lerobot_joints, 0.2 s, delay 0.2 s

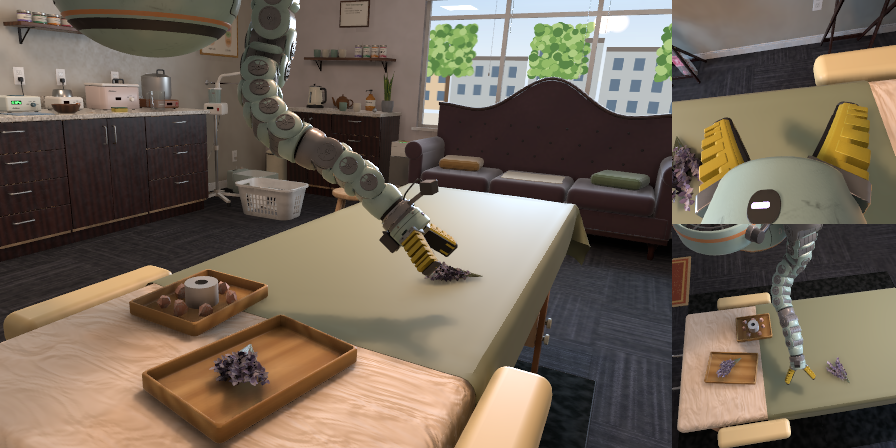R joints 19 -3 22 18 20 -6 -148, 488 -326 114, 59 -53 -61, -67 -74 0, 82. Torso joints 698. Camera 70 -1108 405, 26 93 -26, 96 -26 4
{"j1.pos": 19.3, "j2.pos": -3.1, "j3.pos": 21.6, "j4.pos": 18.0, "j5.pos": 20.2, "j6.pos": -5.8, "j7.pos": -148.4, "grip.pos": 94, "t1.pos": 697.6}

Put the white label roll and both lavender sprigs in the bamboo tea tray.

{"j1.pos": 17.9, "j2.pos": -5.7, "j3.pos": 15.4, "j4.pos": 21.9, "j5.pos": 6.4, "j6.pos": -6.8, "j7.pos": -149.5, "grip.pos": 94, "t1.pos": 697.6}
